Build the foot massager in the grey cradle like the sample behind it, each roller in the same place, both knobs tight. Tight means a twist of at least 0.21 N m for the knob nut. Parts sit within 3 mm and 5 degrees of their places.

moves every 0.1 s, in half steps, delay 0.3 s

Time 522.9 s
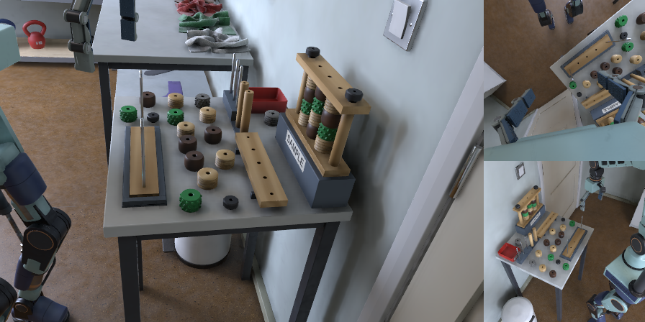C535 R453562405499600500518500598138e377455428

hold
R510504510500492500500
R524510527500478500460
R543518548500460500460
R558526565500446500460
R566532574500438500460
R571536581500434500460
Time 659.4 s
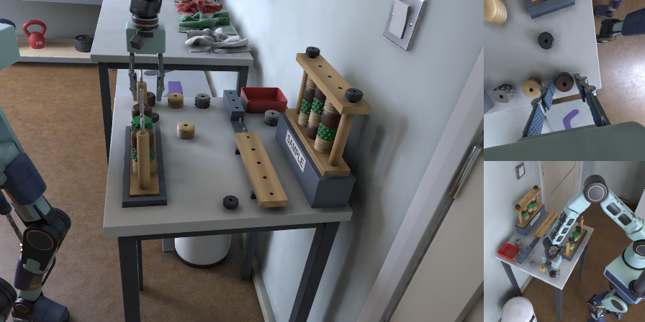C535 R447626504500600499402500478045e422484461

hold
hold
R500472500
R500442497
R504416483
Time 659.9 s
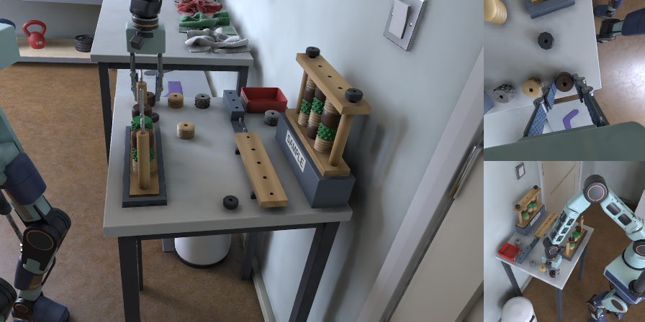C535 R447626504500600500402500478042e422484461

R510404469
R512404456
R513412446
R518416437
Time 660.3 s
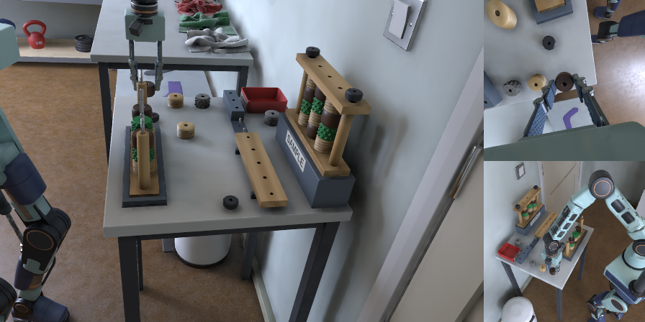C535 R447616502500600500402500478043e417477456

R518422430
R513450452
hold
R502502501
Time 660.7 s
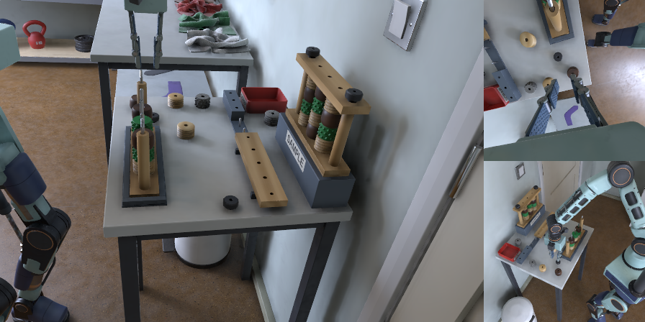C535 R450596491500600500402500478030e406466443

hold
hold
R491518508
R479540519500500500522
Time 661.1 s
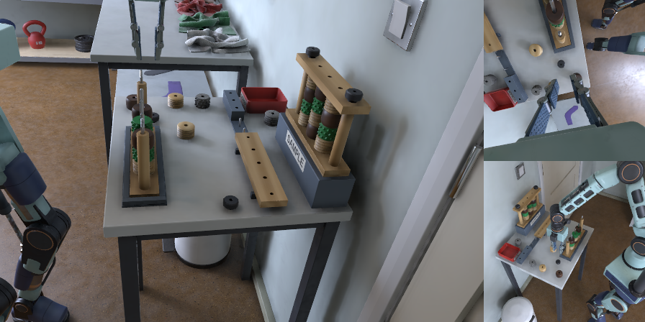C535 R452589485500600500402500478030e402464439

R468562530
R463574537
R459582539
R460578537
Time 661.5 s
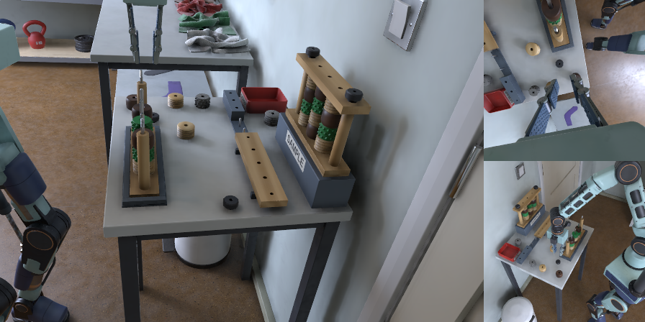C535 R450594487500600500402499478030e404465441

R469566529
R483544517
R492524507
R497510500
